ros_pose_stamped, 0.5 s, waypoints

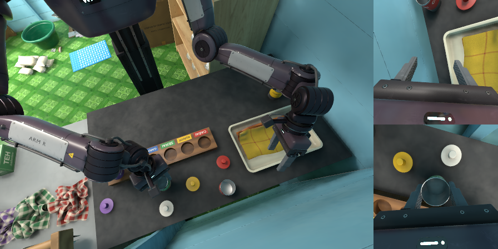R 543 -90 81, 27 7 -96, 25 -97 0, 51. L 632 289 144, 35 -29 -89, -82 37 -44, 75. Base. Camera 654 14 693, -41 10 -91, 40 91 -8
right_pose: {position: {x: 0.5425, y: -0.0903, z: 0.0808}, orientation: {x: -0.982, y: -0.127, z: -0.141, w: 0.017}}
right_gripper: {position: 0.0506}
left_pose: {position: {x: 0.6322, y: 0.2893, z: 0.1438}, orientation: {x: -0.517, y: 0.824, z: -0.220, w: 0.071}}
left_gripper: {position: 0.0751}
base: {forward: 0.0000, left: 0.0000, turn_left: 0.000}

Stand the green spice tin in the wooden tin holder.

right_pose: {position: {x: 0.5062, y: -0.0666, z: 0.0984}, orientation: {x: -0.981, y: -0.133, z: -0.140, w: 0.017}}
right_gripper: {position: 0.0407}
left_pose: {position: {x: 0.6321, y: 0.2892, z: 0.1439}, orientation: {x: -0.517, y: 0.824, z: -0.220, w: 0.071}}
base: {forward: 0.0000, left: 0.0000, turn_left: -0.001}
